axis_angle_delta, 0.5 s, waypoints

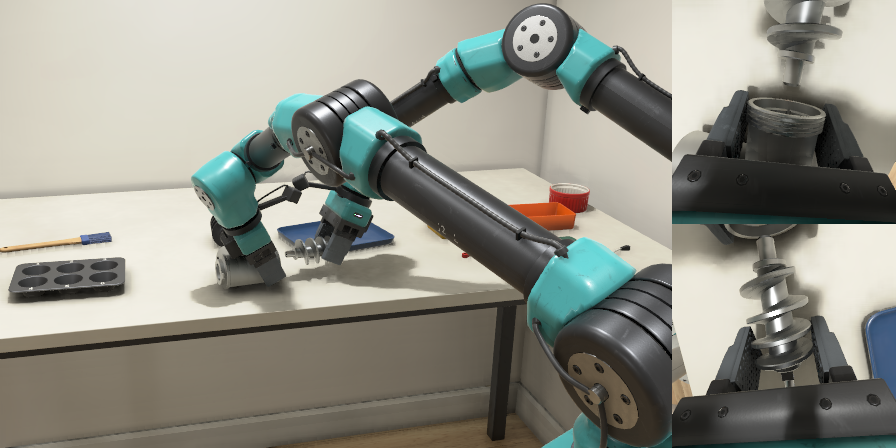R 772 -51 46, 15 42 -90, 94 -35 -1, 48. L 812 56 31, -2 -47 -88, -93 34 -15, 61. Camera -305 883 586, 71 -63 -32, -66 -75 1

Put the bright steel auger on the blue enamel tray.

right position: 3.1 -4.3 4.6; rotation: -0.08 0.08 -0.99 11.9; gripper: 3.9
left rotation: -0.28 -0.93 0.24 0.1; gripper: 5.2
